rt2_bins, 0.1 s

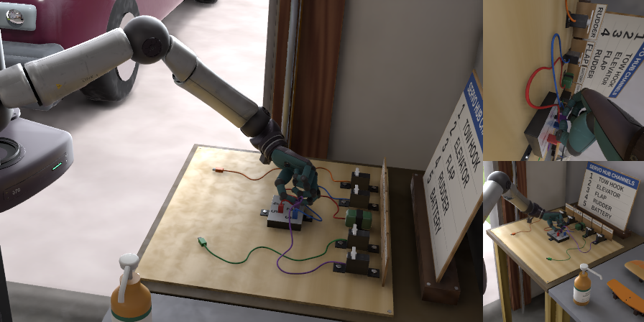R 611 343 37, 31 -80 -51, 94 35 2, 0, tips 17 36 106, 18 58 109, 6 39 85, -10 41 57, -22 41 52. Camera 1027 -842 833, -37 79 -48, 89 45 4

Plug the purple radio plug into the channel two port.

0 128 128 128 128 128 128 255 128 128 128 128 128 128 128 129 130 128 128 128 128 128 128
